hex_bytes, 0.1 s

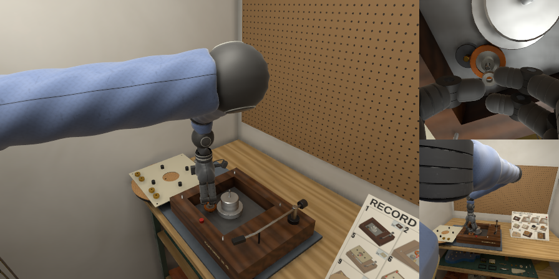R -46 696 842, -1 100 0, 18 0 -98, 4, tips 0 -16 159, 15 14 162, -15 7 158. Base. Camera 796, -2 47 88, 100 5 0

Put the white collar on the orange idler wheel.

80E7F782980380380DFFF800800800800800800800800800800800800
